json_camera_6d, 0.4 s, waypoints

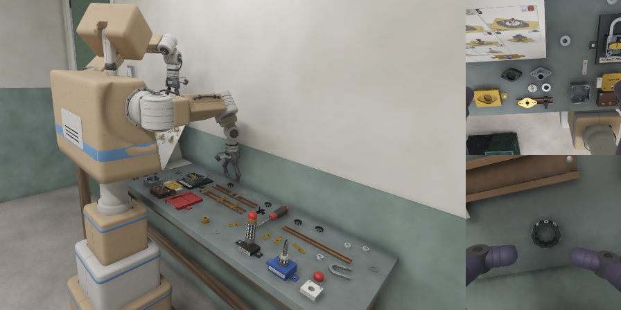R -8 116 1334, -2 94 35, -53 -31 79, 42, tips 0 -30 130, 0 29 131. L -299 -236 1394, -8 95 32, 71 27 -65, 126, tips 0 75 146, 0 -74 147. Base. Camera 569, 7 -95 -32
{"right": {"position": [-0.008, 0.116, 1.334], "rotation": [-0.848, 0.175, -0.501, -0.530, -0.307, 0.790], "gripper": 0.042, "thumb": [0.000, -0.030, 0.130], "index": [0.000, 0.029, 0.131]}, "left": {"position": [-0.299, -0.236, 1.394], "rotation": [0.703, -0.174, 0.690, 0.707, 0.274, -0.651], "gripper": 0.126, "thumb": [0.000, 0.075, 0.146], "index": [0.000, -0.074, 0.147]}, "base": [0.000, 0.000, 0.000]}

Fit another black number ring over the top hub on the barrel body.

{"right": {"position": [-0.011, 0.144, 1.347], "rotation": [-0.610, 0.278, -0.742, -0.792, -0.252, 0.556], "gripper": 0.042, "thumb": [0.000, -0.030, 0.130], "index": [0.000, 0.029, 0.131]}, "left": {"position": [-0.299, -0.236, 1.394], "rotation": [0.703, -0.174, 0.690, 0.708, 0.275, -0.651], "gripper": 0.126, "thumb": [0.000, 0.075, 0.146], "index": [0.000, -0.074, 0.147]}, "base": [0.000, 0.000, 0.000]}
